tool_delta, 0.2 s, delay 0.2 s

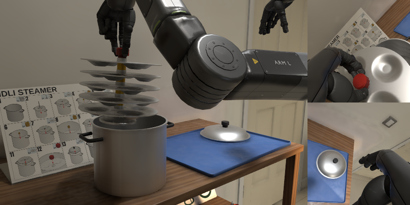R 419 -56 1097, 0 100 0, -33 0 94, 96, tips 15 -12 123, 21 106 124, 4 106 125, -13 107 122, -28 104 102. L -75 11 747, 0 100 0, 41 -1 -91, 23, tips 14 -27 124, 24 -65 125, 6 -65 125, -10 -43 56, -22 -42 51. Base. Camera 403, 0 18 98, 100 0 0

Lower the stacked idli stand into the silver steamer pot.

R498499500500500500500t500500500 L502501495500500500485t505467486i497518493m499516493r500500500l501501501 B500500500
